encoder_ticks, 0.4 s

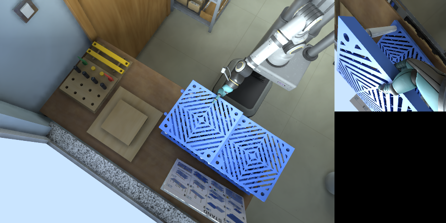R joints 37 12 14 120 127 17 34, 569 -167 228, 99 -3 12, 11 -11 -99, 21, tips 18 21 106, 20 56 104, 4 55 102. Torso joints 503. Base. Camera 925 -200 1264, -18 -13 -98, -56 83 -1
2473,2189,2213,3415,3491,2237,2432,21,18,21,106,20,56,104,4,55,102,503,0,0,2048

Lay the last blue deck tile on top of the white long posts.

2461,2198,2198,3419,3533,2252,2388,7,18,55,93,18,40,99,4,41,96,503,0,0,2048
